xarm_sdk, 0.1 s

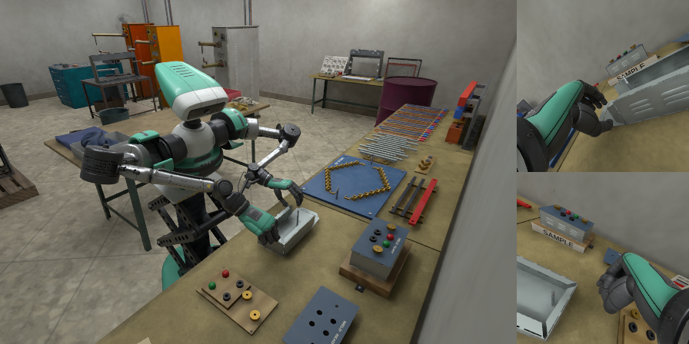R 601 -120 117, 16 29 -94, 98 5 19, 0, tips 21 44 80, 17 48 125, 6 44 74, -10 40 67, -22 39 59. L 490 152 47, 59 8 -80, -77 -24 -59, 32, tips 15 -24 125, 21 -70 125, 4 -70 126, -12 -71 122, -28 -73 109. Base. Camera 1019 -651 721, -59 65 -48, 75 66 -1
right.set_servo_cartesian([601.4, -120.0, 116.9, 168.8, -16.0, 96.3])
right.set_gripper_position(0)
right.move_thumb(21.2, 44.0, 80.2)
right.move_index(17.4, 48.3, 124.7)
right.move_middle(6.0, 43.6, 74.3)
right.move_ring(-10.2, 39.8, 66.5)
right.move_little(-21.8, 39.2, 59.4)
left.set_servo_cartesian([489.7, 151.7, 47.1, -143.7, -4.7, -75.9])
left.set_gripper_position(280)
left.move_thumb(15.3, -23.6, 124.6)
left.move_index(20.8, -70.4, 125.5)
left.move_middle(4.3, -70.2, 125.8)
left.move_ring(-12.3, -71.3, 121.8)
left.move_little(-27.8, -73.3, 109.3)
base.move(0.0, 0.0, 0.0)

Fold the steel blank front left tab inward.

right.set_servo_cartesian([599.7, -120.0, 117.4, 168.8, -16.0, 96.3])
right.move_thumb(22.0, 44.0, 80.2)
right.move_index(17.2, 48.8, 125.1)
right.move_middle(6.0, 43.4, 74.2)
right.move_ring(-10.2, 39.8, 66.4)
right.move_little(-22.1, 38.8, 59.8)
left.set_servo_cartesian([489.8, 150.9, 45.9, -143.8, -4.7, -76.0])
left.set_gripper_position(279)
left.move_thumb(15.4, -23.3, 124.7)
left.move_index(20.7, -69.8, 125.1)
left.move_middle(4.3, -70.1, 125.8)
left.move_little(-27.7, -73.5, 109.3)
base.move(0.1, -0.1, 0.0)
